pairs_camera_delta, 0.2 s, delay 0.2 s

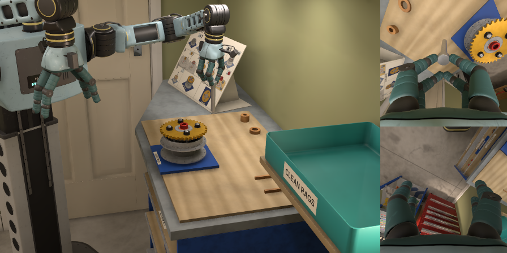R -277 -55 1124, 0 91 41, 72 -28 63, 112, tips 19 -66 131, 19 66 131, -19 66 131, -19 -66 131. L 65 -159 1686, -8 89 46, -54 35 -77, 18, tips 19 17 130, 19 -18 131, -19 -6 127, -19 6 127. Base. Camera 785, 0 -91 -41

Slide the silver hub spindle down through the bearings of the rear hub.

R: position x=+0 y=+0 z=+0 rotation rx=+0.0 ry=+0.0 rz=-0.1 | L: position x=-71 y=+5 z=-98 rotation rx=-0.2 ry=-0.2 rz=+0.4 grip=-15 thumb thumb_x=+0 thumb_y=-9 thumb_z=-3 index index_x=+0 index_y=+15 index_z=-6 middle middle_x=+0 middle_y=+4 middle_z=-2 ring ring_x=+0 ring_y=-4 ring_z=-2 | base forward=+0 left=+0 turn_left=+0.0
